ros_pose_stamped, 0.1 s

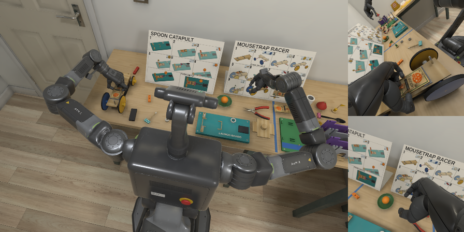R 517 -279 208, 0 41 -91, 100 0 0, 19, tips 15 23 124, 15 71 126, 6 43 74, -10 41 66, -22 40 59. L 463 411 68, -5 -1 -100, -1 100 -1, 28, tips 16 -17 108, 16 -76 108, 6 -43 73, -10 -40 65, -21 -39 58. Base. Camera -267 -39 1023, 55 10 -83, 21 -98 2
right_pose: {position: {x: 0.5174, y: -0.2786, z: 0.2078}, orientation: {x: -0.691, y: -0.692, z: -0.147, w: 0.149}}
right_gripper: {position: 0.0189}
right_thumb: {thumb_x: 0.0148, thumb_y: 0.0231, thumb_z: 0.1241}
right_index: {index_x: 0.0151, index_y: 0.0708, index_z: 0.1255}
right_middle: {middle_x: 0.0065, middle_y: 0.0432, middle_z: 0.0740}
right_ring: {ring_x: -0.0099, ring_y: 0.0408, ring_z: 0.0661}
right_little: {little_x: -0.0215, little_y: 0.0395, little_z: 0.0591}
left_pose: {position: {x: 0.4628, y: 0.4106, z: 0.0679}, orientation: {x: 0.007, y: -1.000, z: 0.005, w: 0.023}}
left_gripper: {position: 0.0277}
left_thumb: {thumb_x: 0.0161, thumb_y: -0.0169, thumb_z: 0.1076}
left_index: {index_x: 0.0164, index_y: -0.0759, index_z: 0.1076}
left_middle: {middle_x: 0.0062, middle_y: -0.0433, middle_z: 0.0731}
left_ring: {ring_x: -0.0100, ring_y: -0.0403, ring_z: 0.0646}
left_little: {little_x: -0.0212, little_y: -0.0389, little_z: 0.0584}
base: {forward: 0.0000, left: 0.0000, turn_left: 0.000}

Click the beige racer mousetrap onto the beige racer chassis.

right_pose: {position: {x: 0.5170, y: -0.2782, z: 0.2085}, orientation: {x: -0.691, y: -0.692, z: -0.147, w: 0.148}}
right_gripper: {position: 0.0188}
right_thumb: {thumb_x: 0.0149, thumb_y: 0.0229, thumb_z: 0.1241}
right_index: {index_x: 0.0150, index_y: 0.0706, index_z: 0.1256}
right_middle: {middle_x: 0.0064, middle_y: 0.0430, middle_z: 0.0735}
right_ring: {ring_x: -0.0099, ring_y: 0.0408, ring_z: 0.0663}
right_little: {little_x: -0.0213, little_y: 0.0395, little_z: 0.0584}
left_pose: {position: {x: 0.4469, y: 0.4107, z: 0.0744}, orientation: {x: 0.001, y: -1.000, z: 0.002, w: 0.004}}
left_gripper: {position: 0.0267}
left_thumb: {thumb_x: 0.0160, thumb_y: -0.0180, thumb_z: 0.1069}
left_index: {index_x: 0.0166, index_y: -0.0742, index_z: 0.1073}
left_middle: {middle_x: 0.0062, middle_y: -0.0437, middle_z: 0.0747}
left_ring: {ring_x: -0.0101, ring_y: -0.0405, ring_z: 0.0659}
left_little: {little_x: -0.0210, little_y: -0.0389, little_z: 0.0596}
base: {forward: 0.0000, left: 0.0001, turn_left: 0.000}
